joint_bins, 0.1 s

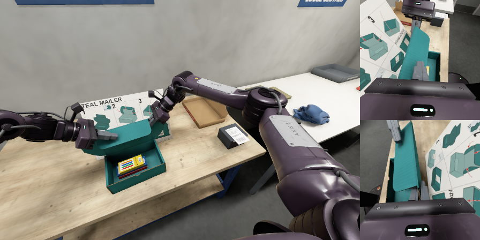R joints 89 31 -91 65 -58 37 -137, 618 -46 189, -1 73 -68, 100 2 1, 4. L joints 77 52 -71 94 -58 23 -122, 562 88 230, 15 -76 -63, -98 -19 -1, 0. Torso joints 734. Base. Head -21 41. Camera 134 -29 632, 70 -27 -66, -36 -93 0

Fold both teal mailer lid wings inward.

128 128 128 128 128 128 128 0 128 128 128 128 128 128 128 0 128 128 128 128 128 128
